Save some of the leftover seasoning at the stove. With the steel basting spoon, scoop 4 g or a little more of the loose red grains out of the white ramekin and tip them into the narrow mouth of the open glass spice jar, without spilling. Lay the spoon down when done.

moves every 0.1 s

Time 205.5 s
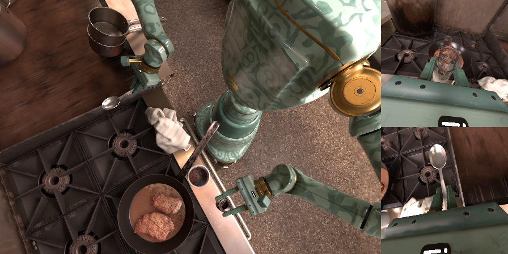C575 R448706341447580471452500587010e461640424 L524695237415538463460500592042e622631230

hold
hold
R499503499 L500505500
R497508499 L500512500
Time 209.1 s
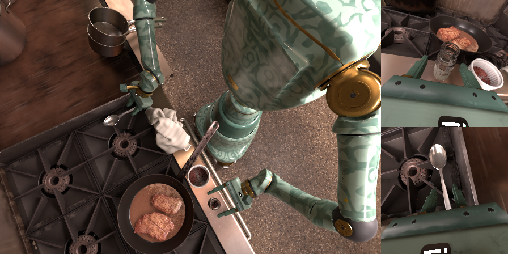C575 R437742336447580471452500587036e466659412 L523735237415538463460500591078e602654232

R507470504 L524496510
R514463508e493482517 L530492514
R520460511e494481519 L534486515
R526462515e496484520 L533480515
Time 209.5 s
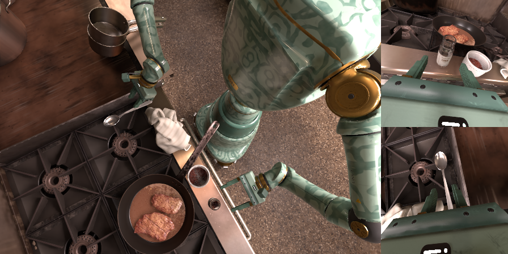C575 R444726339447579470451500587036e464652419 L537730243415538463460500591078e610651232

R529466516 L530476514
R527472515 L525477511
R523478513 L519480508
R516485509 L513486506
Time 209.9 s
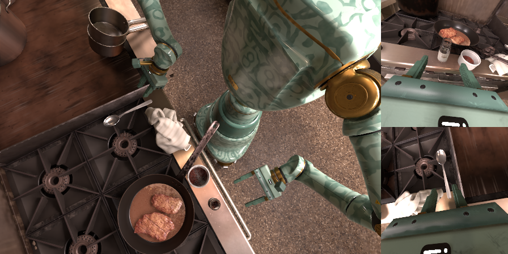C575 R454716345447580470451500587036e464648426 L546722247415538463459500591078e619644232

R509491505 L508491504
R504496502
hold
hold
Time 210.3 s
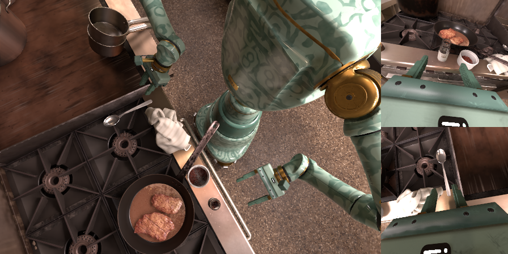C575 R457713346447580471452500587036e464647428 L548720248415538463460500591078e621642232

hold
hold
hold
hold
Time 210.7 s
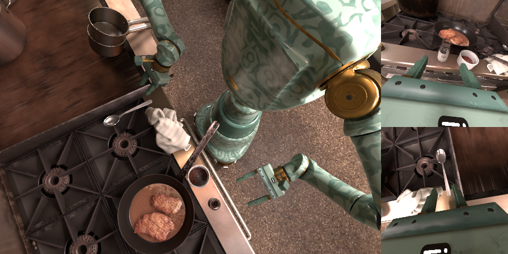C575 R457713346447580471452500587036e464647427 L548720248415538463460500592078e621642232

hold
hold
hold
hold
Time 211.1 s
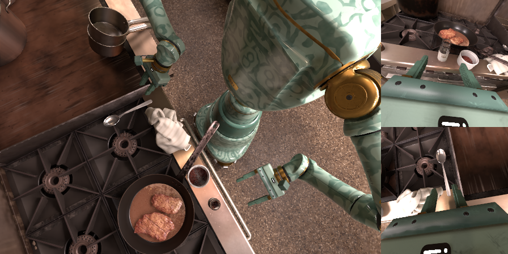C575 R457713346447580471452500587036e464647427 L548720248415538463460500592078e621642232

hold
hold
hold
hold
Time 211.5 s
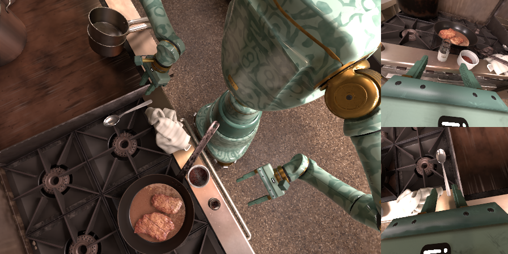C575 R457713346447580471452500587036e464647427 L548720248415538463460500592078e621642232

done
